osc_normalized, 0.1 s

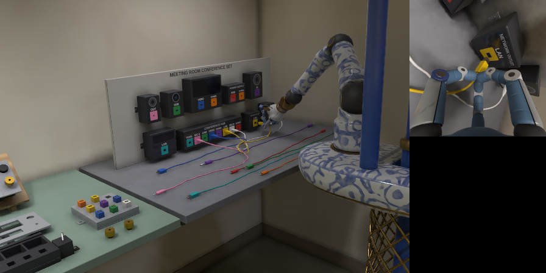R 678 -284 49, 77 -11 -63, 22 -88 42, 1, tips 0 -10 133, 5 3 130, -8 6 133. Base. Camera -556 1262 526, 71 -65 -26, -69 -73 -5

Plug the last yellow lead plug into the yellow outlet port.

[0.011, 0.006, 0.002, -0.010, -0.001, -0.004, 1.00, 0.000, 0.000, 0.000, 0.000, 0.000, 0.000, 0.000, 0.000, 0.000, 0.000, 0.000, 0.000]
